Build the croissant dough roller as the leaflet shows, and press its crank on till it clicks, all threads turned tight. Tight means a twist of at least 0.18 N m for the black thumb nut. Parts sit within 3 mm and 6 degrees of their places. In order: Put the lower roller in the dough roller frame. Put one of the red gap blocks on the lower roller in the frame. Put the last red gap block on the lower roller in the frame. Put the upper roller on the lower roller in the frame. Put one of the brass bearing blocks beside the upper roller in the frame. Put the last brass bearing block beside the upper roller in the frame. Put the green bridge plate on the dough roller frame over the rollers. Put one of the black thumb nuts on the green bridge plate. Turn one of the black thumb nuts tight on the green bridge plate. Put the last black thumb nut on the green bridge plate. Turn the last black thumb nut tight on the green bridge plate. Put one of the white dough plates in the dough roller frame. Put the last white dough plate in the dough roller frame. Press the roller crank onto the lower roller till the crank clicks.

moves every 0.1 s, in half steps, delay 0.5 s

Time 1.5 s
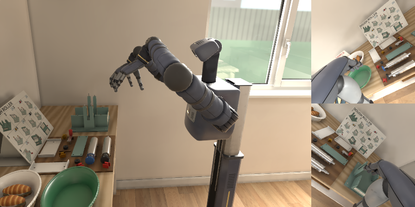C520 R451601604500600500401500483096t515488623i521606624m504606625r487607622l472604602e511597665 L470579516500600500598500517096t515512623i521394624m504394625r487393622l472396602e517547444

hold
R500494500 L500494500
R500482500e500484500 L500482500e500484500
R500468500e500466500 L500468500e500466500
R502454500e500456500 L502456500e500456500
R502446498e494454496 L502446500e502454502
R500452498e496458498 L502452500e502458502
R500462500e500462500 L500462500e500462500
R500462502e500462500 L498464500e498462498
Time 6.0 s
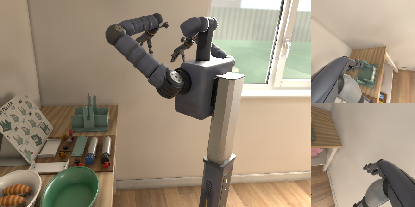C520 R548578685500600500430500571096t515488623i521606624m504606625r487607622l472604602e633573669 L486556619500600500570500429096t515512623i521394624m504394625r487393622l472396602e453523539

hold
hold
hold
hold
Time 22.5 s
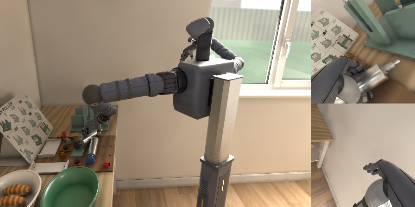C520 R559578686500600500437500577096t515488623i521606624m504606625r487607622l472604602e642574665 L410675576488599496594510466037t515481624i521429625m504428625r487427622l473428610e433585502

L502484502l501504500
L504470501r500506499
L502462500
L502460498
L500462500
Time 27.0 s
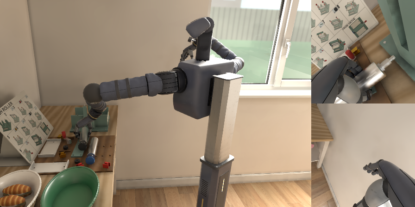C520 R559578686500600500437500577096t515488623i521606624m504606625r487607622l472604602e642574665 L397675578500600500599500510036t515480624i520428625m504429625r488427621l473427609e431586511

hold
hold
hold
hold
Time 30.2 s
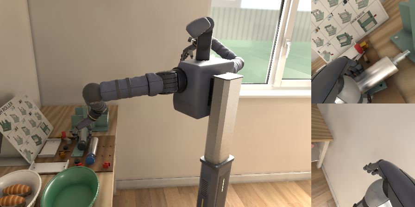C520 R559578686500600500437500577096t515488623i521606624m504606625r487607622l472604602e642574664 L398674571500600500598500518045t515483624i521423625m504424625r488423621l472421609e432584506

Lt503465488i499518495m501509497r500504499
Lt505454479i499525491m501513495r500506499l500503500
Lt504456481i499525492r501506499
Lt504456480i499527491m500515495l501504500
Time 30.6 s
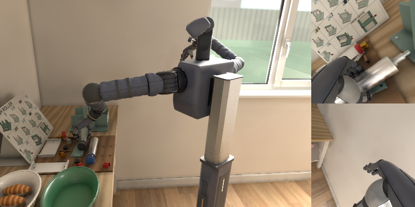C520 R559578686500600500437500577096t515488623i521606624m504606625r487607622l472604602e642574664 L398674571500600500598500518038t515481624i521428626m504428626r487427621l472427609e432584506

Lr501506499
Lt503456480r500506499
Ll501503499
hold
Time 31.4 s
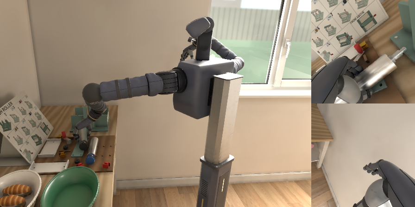C520 R559578686500600500437500577096t515488623i521606624m504606625r487607622l472604602e642574664 L398674571500600500598500518033t517477624i520428625m503429625r487429621l472431610e432584506

hold
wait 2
L502480500t500456480
L502464500
L502458500
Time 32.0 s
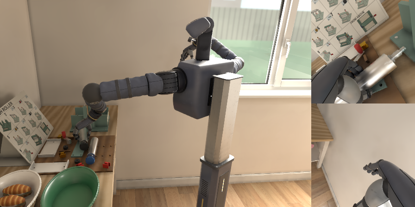C520 R559578686500600500437500577096t515488623i521606624m504606625r487607622l472604602e642574664 L398674571500600500598500518033t517477624i520428625m503429625r487429621l472431609e432584506

L502460498
L500472500
L500488500t499456480l502502500
hold
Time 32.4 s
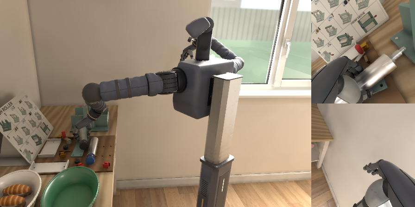C520 R559578686500600500437500577096t515488623i521606624m504606625r487607622l472604602e642574664 L398670571500600500598500518033t517477624i520428625m503429625r487429622l472431609e432583505

hold
hold
hold
hold
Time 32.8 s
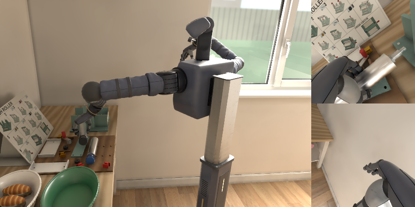C520 R559578686500600500437500577096t515488623i521606624m504606625r487607622l472604602e642574664 L398666571500600500598500518033t516477624i520428625m503429625r487429622l472431609e432581503

L502496500
hold
L502496500
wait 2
L504468497500502500500t499456480i501527491r500507498l500502500
L503440496500504500500
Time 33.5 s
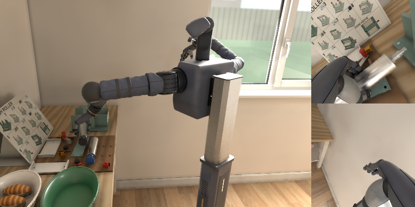C520 R559578686500600500437500577096t515488623i521606624m504606625r487607622l472604602e642574664 L398666571500600500598500518033t516477624i520428625m503429625r487429622l473430609e432582503

L503420496500504500500
L503412496500506500500
L504406497500506500500
L502406500500506500500
L501408506500508500500e504476483
L500412516500508500500e502478498
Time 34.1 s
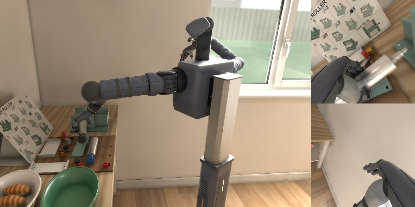C520 R559578686500600500437500577096t515488623i521606624m504606625r487607622l472604602e642574664 L398658570500600500599500516033t515477624i522429625m503429625r487428622l472429609e433579498

L501424540500508500500e491480525
L498440565500506500500e483484555
L495458585500506500500e479482573
L494474596500506500500e481484585
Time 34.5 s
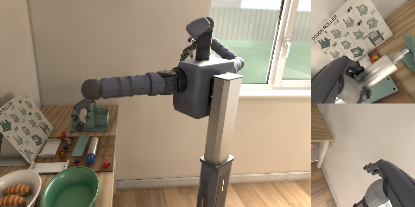C520 R559578686500600500437500577096t515488623i521606624m504606625r487607622l472604602e642574664 L399641570500600500599500512033t515477624i522429625m503429625r487428622l472429609e435575494

L497482597
L496486595500502502500
L496490593
L496494595
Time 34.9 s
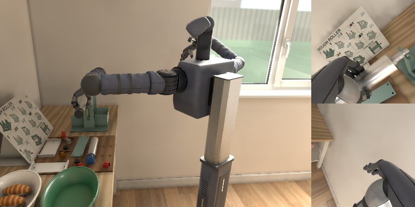C520 R559578686500600500437500577096t515488623i521606624m504606625r487607622l472604602e642574665 L398625580500600501600500506033t514477624i522429625m503429625r487428622l472429609e432570503

L495498598
L494500596e515498597
L495504587e520498588
L496510577e523506580
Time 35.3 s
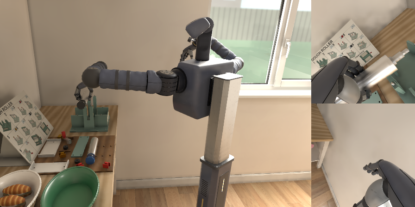C520 R559578686500600500437500577096t515488623i521606624m504606625r487607622l472604602e642574665 L397622601500600500600500503033t514477624i522429625m503429625r487428622l472429609e430569523

L497520557e520512562
L499522538
L498512516
L500500502
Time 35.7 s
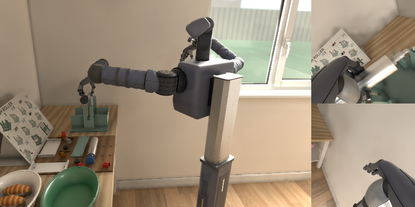C520 R559578686500600500437500577096t515488623i521606624m504606625r487607622l472604602e642574665 L395623622500600500600500503033t514477624i522429625m503429625r487428622l472429609e433569545

hold
hold
hold
hold
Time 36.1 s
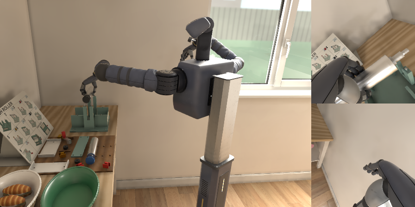C520 R559578686500600500437500577096t515488623i521606624m504606625r487607622l472604602e642574664 L395628634500600500600500503033t514477624i522429625m503429625r487428622l472429609e436572555

L502512498498496500500
L499528496498492500500
L500538498
L500536500
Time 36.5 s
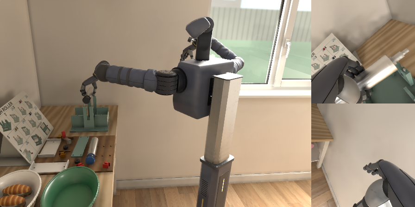C520 R559578686500600500437500577096t515488623i521606624m504606625r487607622l472604602e642574664 L394628634500600501600500503033t514477624i522429625m503429625r487428622l472429609e436572555

L502540498
L502540498t501455480i498525491m501514496r501508497
L502544498
L502550500e506520511
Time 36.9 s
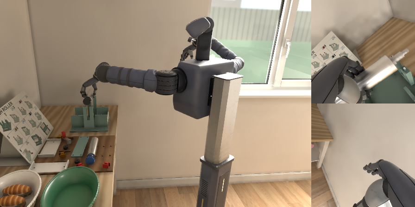C520 R559578686500600500437500577096t515488623i521606624m504606625r487607622l472604602e642574664 L394633634500600500600500507033t514477624i522429625m503429625r487428622l472429609e437575557

L502552500
L502552500
L502550498
L502550498t500465487i500520494m501511497r501505499
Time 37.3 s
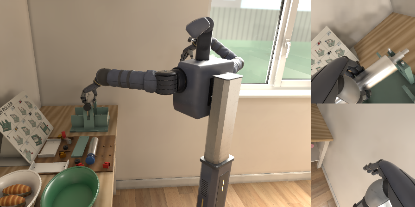C520 R559578686500600500437500577096t515488623i521606624m504606625r487607622l472604602e642574664 L394643634500600500600500507033t514477624i521429625m504429625r487428621l472429609e437580557

L502532500t499488497i500507499m500504499r500502500l500501500
L502512500t500501500i500499500m500499500r500499500l500499500
L502500500t500502500i500498500m500498500r500498500l500497500
Lt500502500i500497500m500497500r500496500l500496500
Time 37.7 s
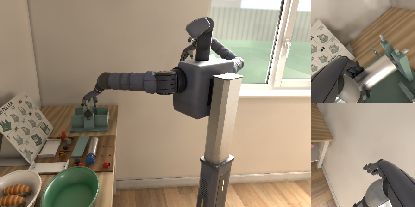C520 R559578686500600500437500577096t515488623i521606624m504606625r487607622l472604602e642574665 L394655634500600500600500507033t514477624i520429625m504429626r487428621l472429609e439586560

L502498498t500503500i500496500m500496500r500496500l500495500
Lt500510500i500489500m500490500r500490500l500489500
Lt500508500m500493500r500494500l500491500
Lt500504500i500497500
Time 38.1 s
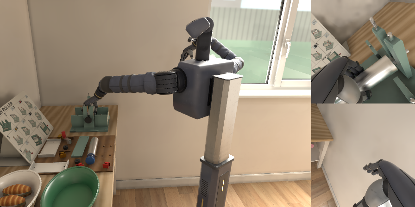C520 R559578686500600500437500577096t515488623i521606624m504606625r487607622l472604602e642574665 L394662634500600500600500507037t515480624i520428625m503428626r487427622l472428609e440589561

hold
hold
hold
hold
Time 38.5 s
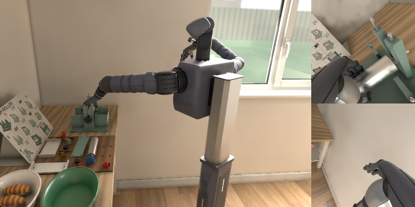C520 R559578686500600500437500577096t515488623i521606624m504606625r487607622l472604602e642574665 L394662634499600500600501507052t515486624i521419626m503420626r487419622l472419610e440589561

L498502500
hold
hold
L502498500
L502486500
